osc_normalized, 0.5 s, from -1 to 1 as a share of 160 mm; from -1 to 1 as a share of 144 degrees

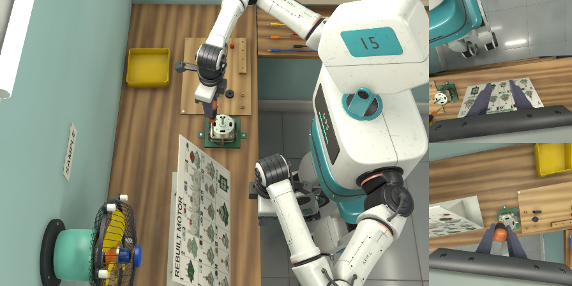R 425 -192 221, 0 0 -100, -47 -89 0, 31. L 339 177 283, 0 0 -100, 16 99 0, 51. Base. Camera 526 628 1578, -6 -46 -89, -99 14 -1

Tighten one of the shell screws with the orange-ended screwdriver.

[-0.024, -0.015, -0.001, -0.001, 0.000, -0.417, 0.66, 0.000, 0.000, 0.000, 0.000, 0.000, 0.000, 0.21, 0.000, 0.000, 0.000]
